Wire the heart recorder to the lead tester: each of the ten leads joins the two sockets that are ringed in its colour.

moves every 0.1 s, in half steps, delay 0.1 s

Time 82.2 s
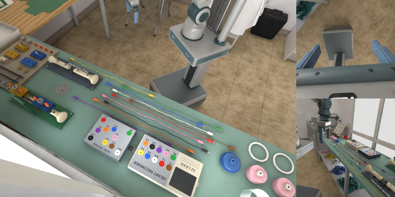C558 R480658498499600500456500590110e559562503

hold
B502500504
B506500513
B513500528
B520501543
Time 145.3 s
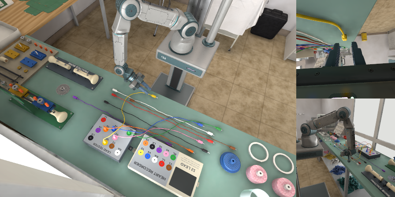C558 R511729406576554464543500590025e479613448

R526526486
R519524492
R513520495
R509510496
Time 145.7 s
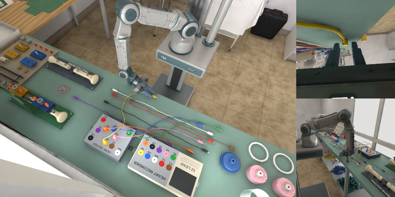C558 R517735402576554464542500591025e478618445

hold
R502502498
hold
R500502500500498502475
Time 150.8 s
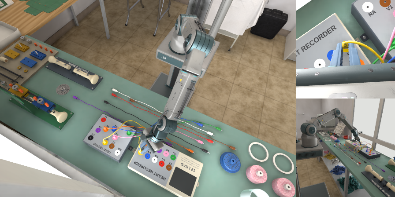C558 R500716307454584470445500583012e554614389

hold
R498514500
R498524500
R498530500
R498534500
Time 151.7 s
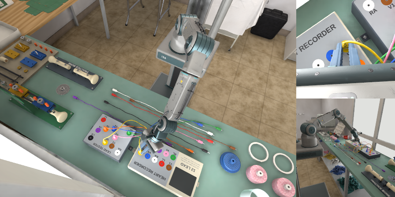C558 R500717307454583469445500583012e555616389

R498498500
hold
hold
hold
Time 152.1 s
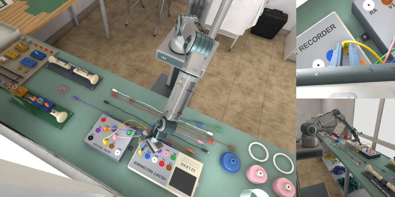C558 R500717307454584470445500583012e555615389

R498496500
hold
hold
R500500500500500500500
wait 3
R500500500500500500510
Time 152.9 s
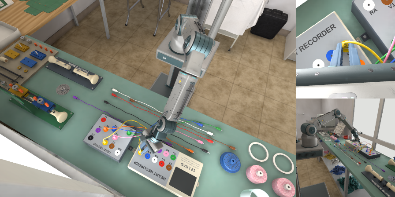C558 R500717307455584470445500583012e554615389

hold
hold
hold
R505488503
R513462511
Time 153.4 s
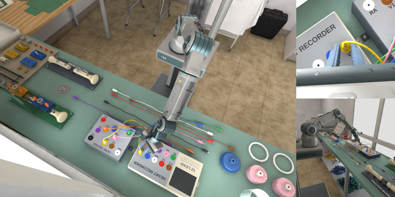C558 R500717307455584470445500583022e554615389

R527434519502504498500
R545416527508512490500
R556418529514520479500
R554436529517530467500
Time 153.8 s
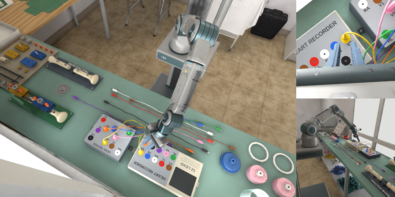C558 R507703311457587475449500586022e557605394

R553458525518536461500
R554476523517538457500
R558486522514540454500
R561496523512540452500
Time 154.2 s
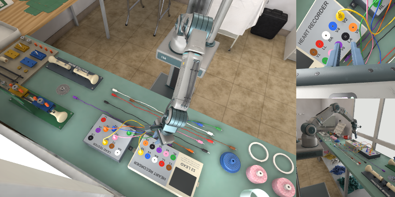C558 R520695317484599496477500597022e549601397

R560504521508538453500
R560512521504538454500
R558518520502540452500
R557524518498540453500
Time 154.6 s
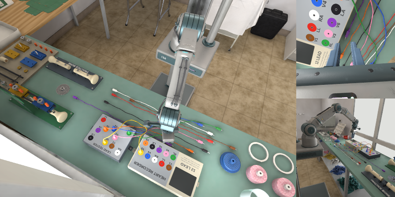C558 R533696321516599499504500600022e542601399

R554528515494538454500
R554532513490538453500
R550534511488538454500
R547538508484538456500
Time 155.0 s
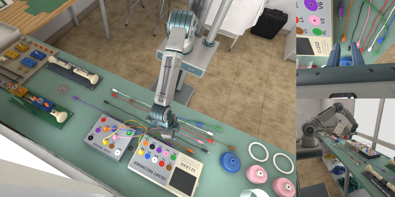C558 R543702324543589487528500596022e535600402

R544544505482538457500
R542548503478538458500
R537556500477538460500
R536566496476536466500
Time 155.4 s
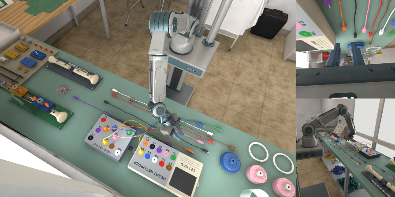C558 R552712325560570462553500585022e518605406

R531572493480528474500
R523568491486516485500
R514554491
R509528494498502498500
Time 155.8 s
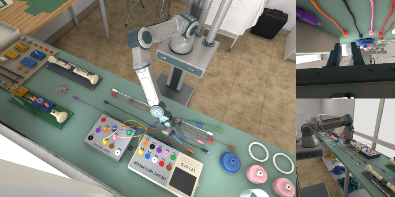C558 R558726323563555444567500575022e495629412

hold
hold
hold
R513506487500504500503
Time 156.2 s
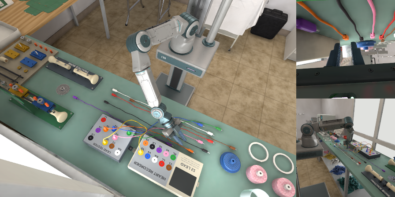C558 R558728323562554444567500574022e494634412

R527510474500506500500
R536512467500506500500
R534510468500506500500
R527520475
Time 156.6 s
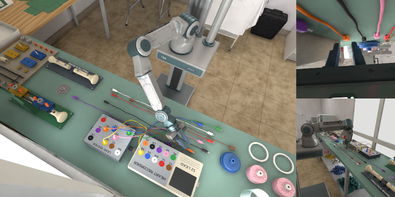C558 R565730317560554441570500571025e495641409

R520526481500502500500
R515526484
R510518490
R505510495
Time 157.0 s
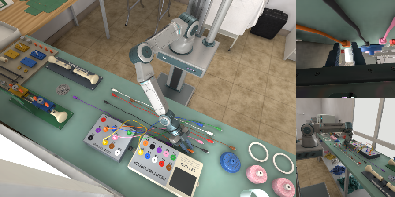C558 R568735314560554441571500571025e497647406

R502504498
hold
hold
R502504500500500500475
hold
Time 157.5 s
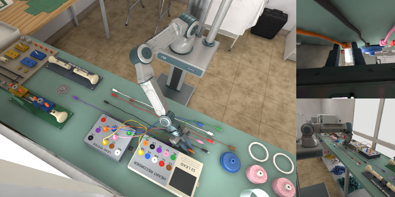C558 R568735313559554441571500571025e497648406

hold
hold
hold
hold
R500474500502500502500
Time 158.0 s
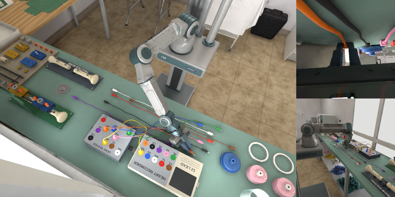C558 R568735313559554440571500571012e497649406

R498444500505498503500
R492430502508490508500
R486434503514484515500e600348470
R480434502517480521500e615362474
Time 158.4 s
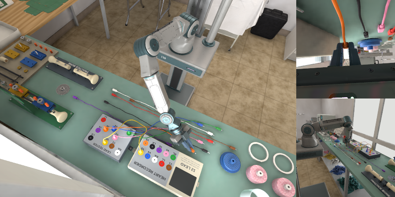C558 R567725313560559445568500574012e503633403

R470438505523474528500e632384477
R462440504526468535500
R456446506526464541500
R448450507524464544500
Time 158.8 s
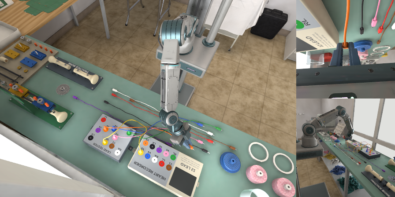C558 R561711314554578467552500586012e529608399

R440456507523464546500
R440460505519464547500
R438466506514464546500
R436468506512464546500
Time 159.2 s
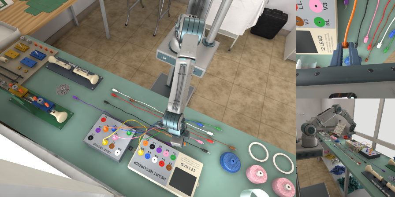C558 R549702315531595491528500596012e545604396

R434472507508464547500
R434476507507464548500
R430480507503464549500
R430484507499464549500
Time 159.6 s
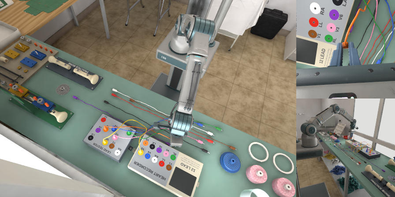C558 R533695317494600500499500600012e555602396

R430488507496464548500
R428494508494464546500
R422508507490466545500
R420522508487468544500
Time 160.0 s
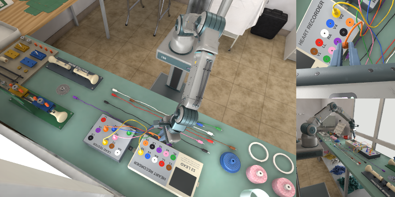C558 R520693318465593492477500597012e561599398

R430550507490476531500
R444574506496486517500
R464578504497494507500
R486560503
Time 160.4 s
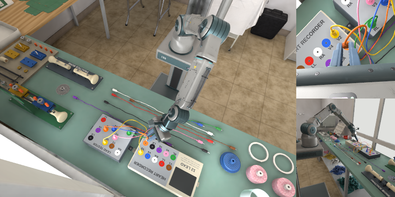C558 R507705319450584481463499593012e566602396

R498530502
R500510502
hold
hold
R502506500
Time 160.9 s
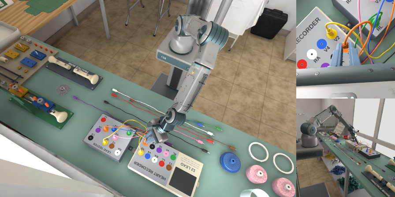C558 R506710319450584480463500593012e566607393

R502514498
R500518498
R500516500
R498516502
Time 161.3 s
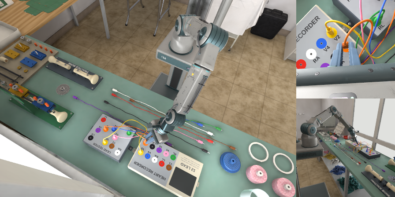C558 R506713319450584480463500593012e566608392

R500514502
R500510500
R500506500
hold
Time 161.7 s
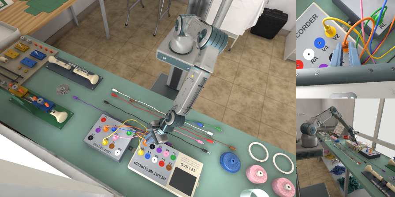C558 R506715319450584480463500593012e567610391

hold
R500512500
R500520500
R500526500
R500528500
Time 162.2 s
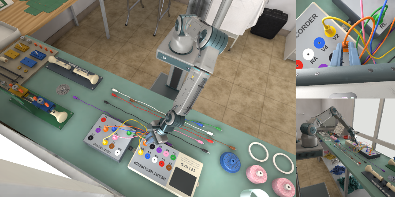C558 R506716319449584479463500593012e567611391

R500524500
R500522500
R500510500
R500498500
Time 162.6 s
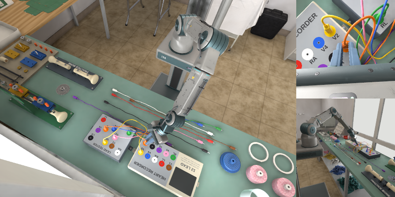C558 R506717319449583479463501593012e568612390

R500496500
hold
hold
R500496500500500500510
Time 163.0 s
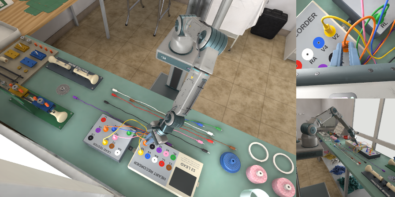C558 R506717319450584480463500593012e567611391

hold
hold
hold
R507486503
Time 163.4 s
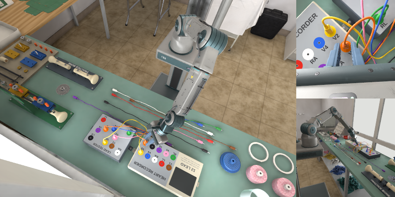C558 R506716319450584480463500593022e567611391

R518458508
R538430512503504495500
R557412516507508486500
R569418515510516473500
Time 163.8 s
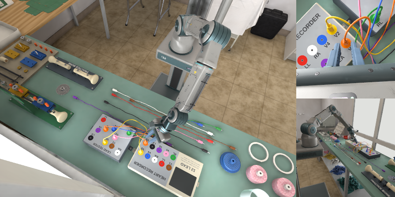C558 R512706321452586482464500593022e568601397

R574440512512522461500
R577464507512528452500
R577482505513528448500
R579494505511528446500
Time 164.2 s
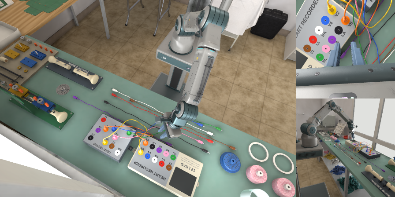C558 R525695323472596493478500597022e562595401

R581504505506528445500
R580514503502530446500
R578522501500528447500
R576528500498528447500
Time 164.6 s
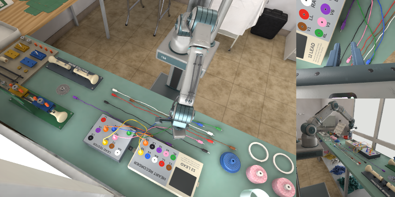C558 R542695324509600500498500600022e553596400

R573534498496530446500
R571540497492530446500
R569544495490528447500
R565548496486528448500e414542499
